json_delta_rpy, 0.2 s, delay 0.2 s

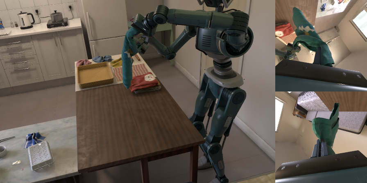R 546 -103 1153, 71 65 -26, -66 51 -55, 3. L 583 159 1349, 51 -71 -49, 75 9 66, 3. Base. Camera 800 1292 1656, -17 -86 -48, -97 24 -9

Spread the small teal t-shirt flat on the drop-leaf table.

{"right": {"position": {"x": 6.3, "y": -8.1, "z": 20.5}, "rotation": {"roll": -5.7, "pitch": 0.4, "yaw": 0.7}, "grip": 0.02}, "left": {"position": {"x": 3.0, "y": 10.4, "z": -9.7}, "rotation": {"roll": 0.0, "pitch": -0.6, "yaw": -0.7}, "grip": 0.02}}
